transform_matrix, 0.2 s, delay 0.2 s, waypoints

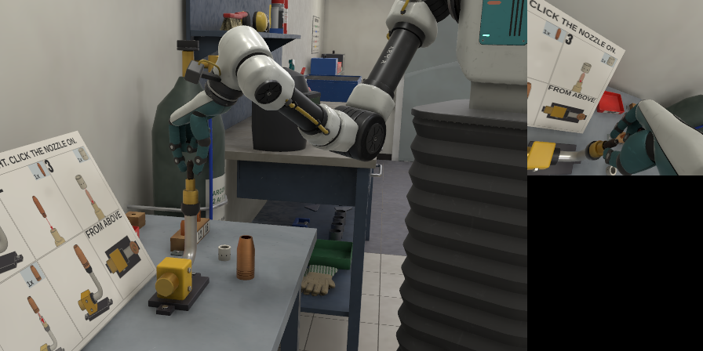R 488 -379 1037, 1 0 -100, 8 -100 0, 7, tips 15 31 125, 15 63 126, 6 43 74, -10 40 65, -21 39 59. Base. Camera 1182 364 1256, -75 -62 -23, -64 77 2
matrix: 0.996 0.084 0.005 0.488 0.084 -0.996 0.000 -0.379 0.005 0.001 -1.000 1.037; gripper: 0.007; thumb: 0.015 0.031 0.125; index: 0.015 0.063 0.126; middle: 0.006 0.043 0.074; ring: -0.010 0.040 0.065; little: -0.021 0.039 0.059
base: 0.000 0.000 0.000

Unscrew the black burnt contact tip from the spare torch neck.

matrix: 0.996 0.085 -0.001 0.488 0.085 -0.996 0.003 -0.378 -0.001 -0.003 -1.000 1.036; gripper: 0.000; thumb: 0.015 0.038 0.125; index: 0.017 0.056 0.126; middle: 0.006 0.044 0.074; ring: -0.010 0.040 0.066
